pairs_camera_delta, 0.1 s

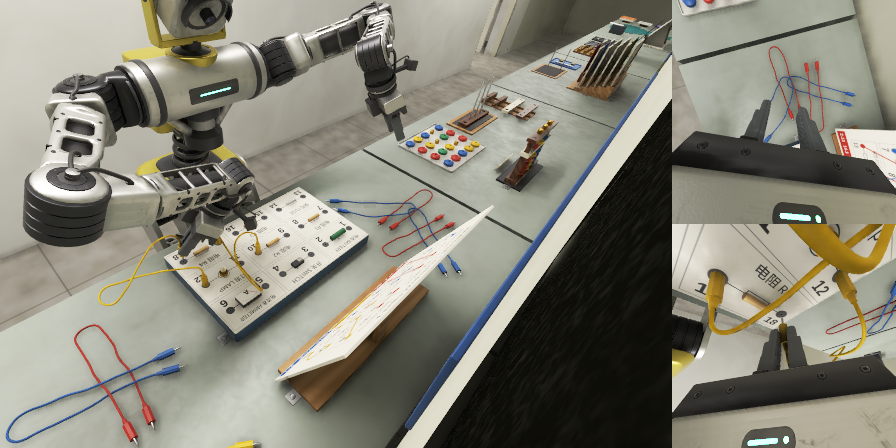R -329 51 774, -63 68 38, 30 66 -69, 11. L 150 -234 894, 36 58 73, 31 66 -68, 37. Base. Camera 1470, 11 -74 -67

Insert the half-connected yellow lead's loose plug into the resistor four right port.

R: position x=-1 y=+3 z=+2 rotation rx=+1.0 ry=+1.3 rz=-1.2 grip=-11 | L: position x=+0 y=+0 z=+0 | base forward=+0 left=+0 turn_left=+0.0
